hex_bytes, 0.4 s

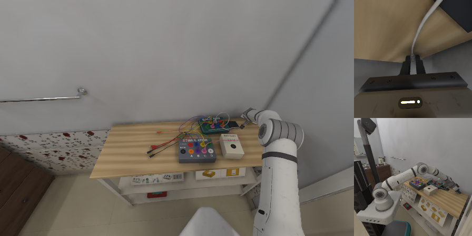R 572 648 664, 50 71 50, -70 0 71, 13. Base. Head 46 43. Camera 663, 0 68 73, 100 0 0

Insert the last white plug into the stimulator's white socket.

7FA803803800800800FFA800800800800800
